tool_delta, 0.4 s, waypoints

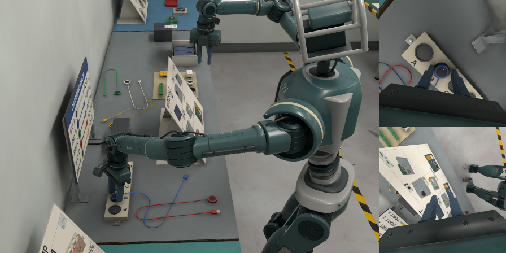R 59 757 1591, -1 100 -1, 96 1 -28, 28. L -253 1063 1168, -12 99 -8, -61 -1 79, 42. Base. Camera 1951, 0 56 83, 100 0 0

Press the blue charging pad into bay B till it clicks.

R500500500500500499500 L500498500500495500501 B500500501
